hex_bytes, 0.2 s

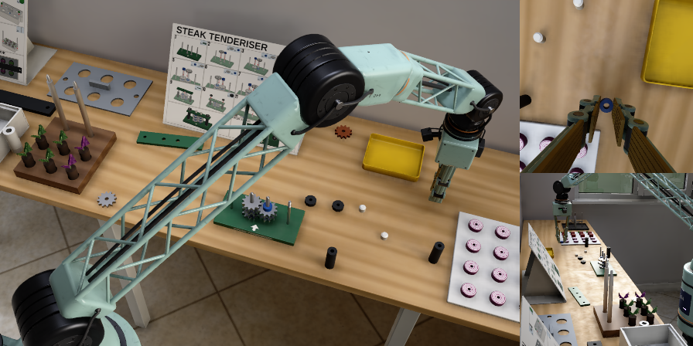R 479 1198 931, 1 100 1, 31 -1 95, 23. Base. Camera 1265, 1 77 64, 100 -1 0

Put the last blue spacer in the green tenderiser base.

95A760676800800800F00800800800
